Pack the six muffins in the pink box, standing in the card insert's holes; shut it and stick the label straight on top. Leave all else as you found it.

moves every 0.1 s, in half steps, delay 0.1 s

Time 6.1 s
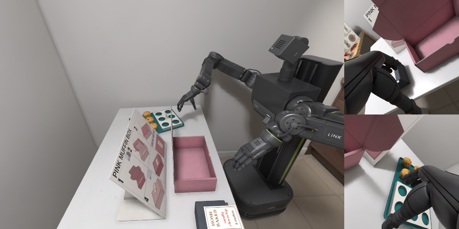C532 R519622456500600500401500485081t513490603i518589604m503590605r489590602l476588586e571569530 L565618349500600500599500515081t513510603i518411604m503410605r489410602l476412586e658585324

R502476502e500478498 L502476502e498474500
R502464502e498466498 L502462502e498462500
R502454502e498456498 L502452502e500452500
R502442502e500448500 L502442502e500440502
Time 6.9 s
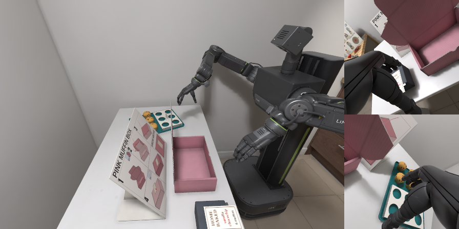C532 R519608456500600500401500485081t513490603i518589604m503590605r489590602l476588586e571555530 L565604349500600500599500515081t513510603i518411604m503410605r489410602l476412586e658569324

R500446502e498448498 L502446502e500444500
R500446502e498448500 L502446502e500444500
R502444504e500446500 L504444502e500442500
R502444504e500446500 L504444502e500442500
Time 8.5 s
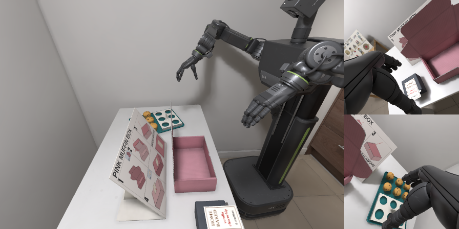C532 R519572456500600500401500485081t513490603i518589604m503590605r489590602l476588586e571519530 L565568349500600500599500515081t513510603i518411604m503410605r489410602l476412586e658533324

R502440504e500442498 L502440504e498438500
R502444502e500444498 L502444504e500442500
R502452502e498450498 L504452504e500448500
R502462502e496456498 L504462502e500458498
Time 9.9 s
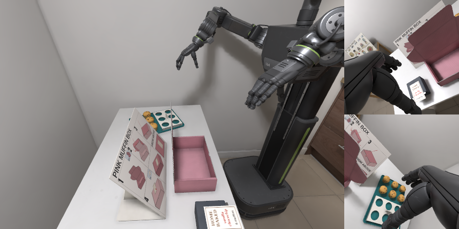C532 R519559456500600500401500485081t513490603i518589604m503590605r489584603l476586587e570505530 L565555349500600500599500515081t513510603i518411604m503410605r489410602l476412586e658520324

Rr502457456l506449473
Rl503469461
Rr501497482l502490471
Rl500500487
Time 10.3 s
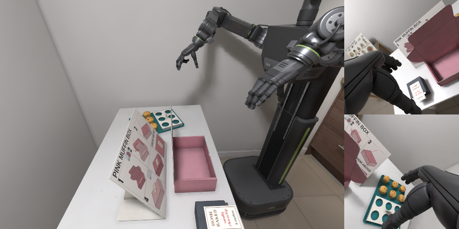C532 R519559456500600500401500485081t513490603i520589604m505590605r491533561l482532558e570505530 L565555349500600500599500515081t513510603i518411604m503410605r489410602l476412586e658520324

Ri500499500r500501496l501500495
Rt500506501i500491501m500494500 L502510500500510502500e504522496
Rt500511501i500486501m500488500 L498530498503524506500e510524497
Rt500512501i500486500m500488500 L496548496503538508500e514520499
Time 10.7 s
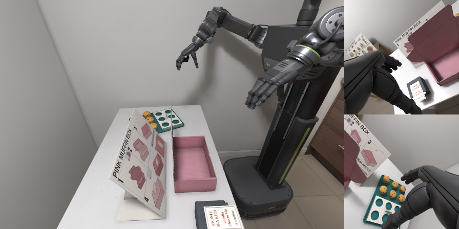C532 R519559456500600500401500485079t513493604i520583605m505586605r492534556l482533550e570506530 L565555349500600500599500513081t513510603i518411604m503410605r489410602l476412586e658523323

Rt500512500i500488500m500488500 L493556495505544510500e518508500
Rt500512500i500494500m500488500 L493558495505546510500
Rt500506500i500495500m500489500 L493560495505546512500
Rt500505500i500496500m500495500 L491560495505546512500
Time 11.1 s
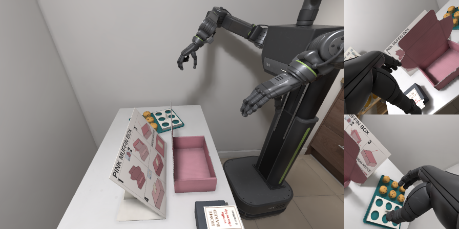C532 R519558456500600500401500485049t513508605i520569605m505570605r492534556l482533550e570505530 L563565348496600504599505488081t513510603i518411604m503410605r489410602l476412586e661524323

Rt500501500i500499500m500499500 L491560495505546512500
Rt501513499i500494500m500495499r500500498l500500499 L491558495505548510500
Rt500502500i500499500m500499500r500500499l500501500 L491558495503548510500
Rt500507499i500495499m500496499 L491558495503548512500
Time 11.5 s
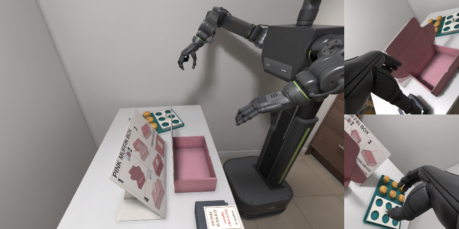C532 R519558456500600500401500485037t513515604i520564605m505564605r492534555l482533550e570505530 L561575347491599509592511463081t513510603i518411604m503410605r489410602l476412586e659529323

Rt499497500i500501500m500501500l500500501 L491560495503546512500
Ri500502500 L491560495505546512500
L491560495505546510500
L491560495505548510500
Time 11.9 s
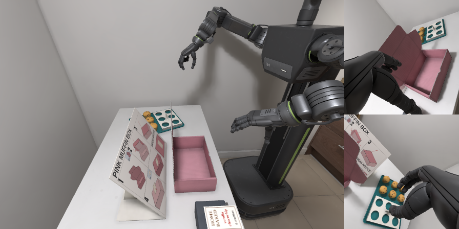C532 R519558456500600500401500485038t513514604i520565605m505565605r492534555l482533550e570505530 L559585346488598514578518440081t513510603i518411604m503410605r489410602l476412586e654540322

L491560495503548510500
L489560495503548512500
L489558495503546512500
L492546499503538508500
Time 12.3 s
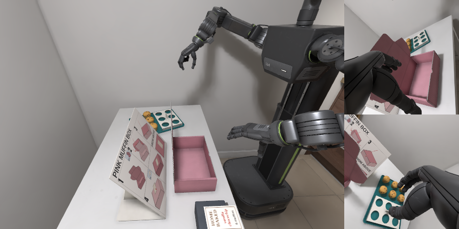C532 R519558456500600500401500485039t512514604i520566605m505565605r492534555l482533551e570505530 L557595344487597520558524422081t513510603i518411604m503410605r489410602l476412586e647554325

L496528500
L500512502500510502500
R502498504
hold
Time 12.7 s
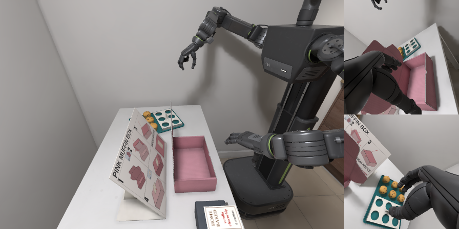C532 R519559456500600500401500485039t512514604i520566605m505565605r492534555l482533551e571505531 L556600344488596523546526415081t513510603i518411604m503410605r489410602l476412586e643558326

hold
hold
hold
R502498504 L502496504
hold
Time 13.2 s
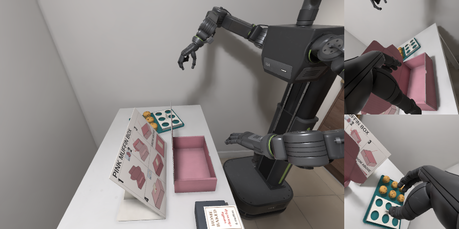C532 R519558456500600500401500485039t512514604i520566605m505565605r492534555l482533551e571505531 L556600344487596523546527415081t513510603i518411604m503410605r489410602l476412586e643558326

R505498506
L504496504
hold
hold
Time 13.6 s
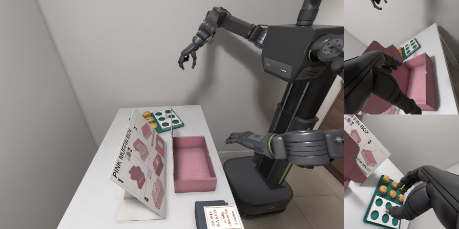C532 R519558456500600500401500485039t512514604i520566605m505565605r492534555l482533551e571505531 L557600344487596523546526415081t513510603i518411604m503410605r489410602l476412586e643558326

hold
B501500500
B506501502
B515502506
B526503509
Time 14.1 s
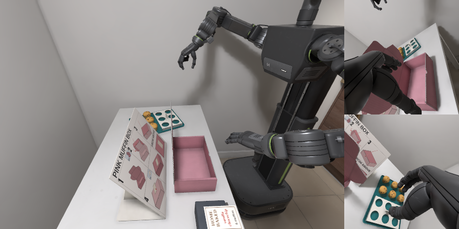C532 R518558455500600500401500484039t512514604i520566605m505565605r492534555l482533551e568505529 L556599343487596523547527416081t513510603i518411604m503410605r489410602l476412586e641558325

B536504513
B544506515
B550507518
B554508519
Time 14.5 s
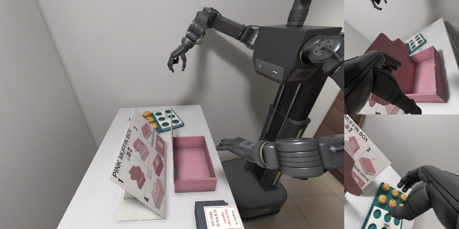C532 R500559444500600500402500480039t512514604i520566605m505565605r492534555l482533551e548506521 L543600334486596523550526418081t513510603i518411604m503410605r489410602l476412586e630558320

B555508520
B554508519
B552507518
B547506516
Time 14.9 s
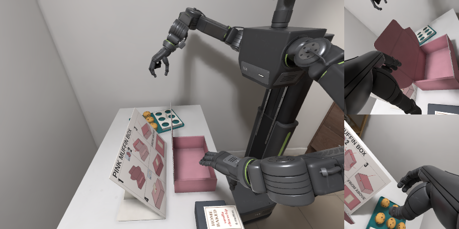C532 R480558428500600500403500475039t512514604i520566605m505565605r492534555l482533551e524505508 L529600321485596522555527421081t513510603i518411604m503410605r489410602l476412586e617558312

B539505514
B530504511
B520502507
hold
